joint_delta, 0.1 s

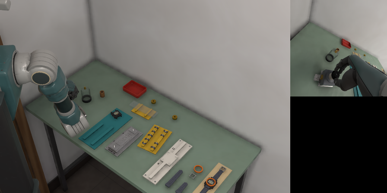R joints 6 12 -29 100 -24 -100 89, 449 -153 899, 1 1 -100, 43 -90 0, 18, tips 11 29 124, 25 61 125, 5 63 125, -10 43 56, -22 41 51. Torso joints 895. Base. Camera -1029 -466 2241, 73 -3 -68, -6 -100 -2

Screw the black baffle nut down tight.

R500500500499501498498506t500497500i500502500m500504500r500500500l501499501 B500500500
